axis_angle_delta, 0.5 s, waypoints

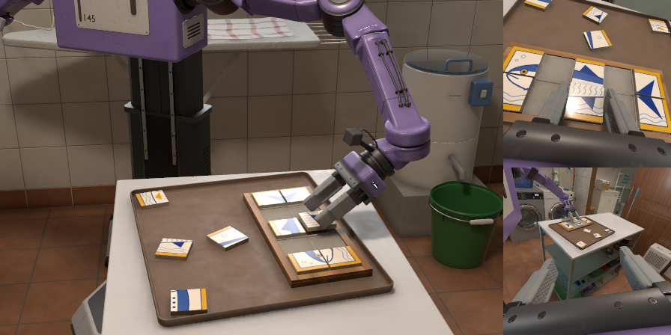R 321 -207 305, 22 95 -23, 93 -13 34, 94. L 407 595 49, 47 -63 -62, -80 -60 0, 54. Camera 1464 895 643, -84 -34 -42, -38 93 1

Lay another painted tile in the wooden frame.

right rotation: 0.14 -0.03 -0.99 0.1
left position: 0.0 0.0 -1.0; rotation: 0.74 0.25 0.62 0.1; gripper: 4.6
